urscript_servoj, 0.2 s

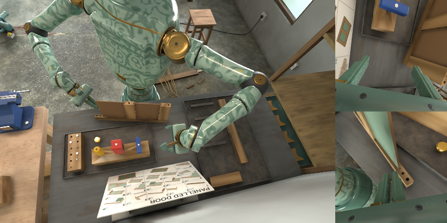R joints 52 42 -82 112 -110 53 -59, 331 -28 87, -13 70 -70, 98 18 0, 6. L joints 63 99 -72 120 -93 85 -54, 295 394 211, -5 -39 -92, -70 -64 32, 85. Torso joints 395. Base. Camera 532 439 961, -41 -15 -90, -54 83 11
servoj([0.9081, 0.7387, -1.4230, 1.9489, -1.9217, 0.9282, -1.0301]) # right
rq_move(241) # right
servoj([1.0927, 1.7209, -1.2543, 2.0900, -1.6311, 1.4804, -0.9462]) # left
rq_move(57) # left
set_torso([0.395])
set_base([0.000, 0.000, 0.0000])

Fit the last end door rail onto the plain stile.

servoj([0.9086, 0.7380, -1.4232, 1.9478, -1.9212, 0.9291, -1.0303]) # right
rq_move(255) # right
servoj([1.0404, 1.7975, -1.3261, 1.9617, -1.5467, 1.3985, -1.1454]) # left
set_base([0.000, 0.000, -0.0001])
